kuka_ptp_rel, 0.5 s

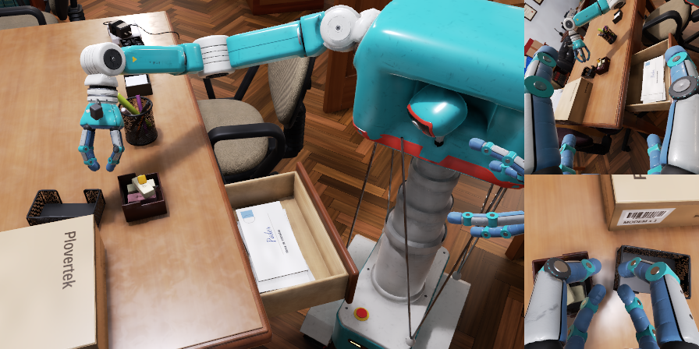R joints 34 66 3 69 -98 81 -96, 559 -565 906, 55 30 -78, 6 -94 -33, 28, tips 0 -24 123, 18 0 122, 0 18 122, -18 0 122. L joints 55 39 -8 102 -65 83 -126, 438 108 1086, -14 -94 -32, -99 16 -4, 126, tips 0 73 123, 73 0 123, 0 -73 123, -73 0 123. Torso joints 348. Camera 1002 101 1557, -62 -39 -68, -53 85 0

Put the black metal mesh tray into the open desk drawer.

R: PTP_REL {A1 17.17, A2 -4.99, A3 -11.80, A4 -21.90, A5 -6.50, A6 3.61, A7 -0.02}
R: GRIP(11.7)
R: SET_thumb({thumb_x 0.0, thumb_y 5.4, thumb_z -0.5})
R: SET_index({index_x -0.4, index_y 0.0, index_z 0.1})
R: SET_middle({middle_x 0.0, middle_y -0.4, middle_z 0.1})
R: SET_ring({ring_x 0.4, ring_y 0.0, ring_z 0.1})
